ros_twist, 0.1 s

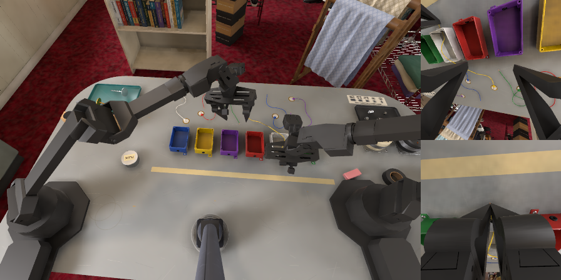R 223 -242 864, 16 -2 -99, 8 100 -1, 0. L 339 -86 961, -5 -31 -95, 35 89 -30, 66. Camera -91 0 1504, 53 0 -85, -1 -100 0

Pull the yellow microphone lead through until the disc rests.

right_twist: {linear: {x: -0.087, y: 0.011, z: 0.031}, angular: {x: 0.06, y: 0.21, z: -0.01}}
right_gripper: {position: 0.000}
left_twist: {linear: {x: 0.000, y: 0.000, z: 0.000}, angular: {x: 0.00, y: 0.00, z: 0.00}}
left_gripper: {position: 0.066}
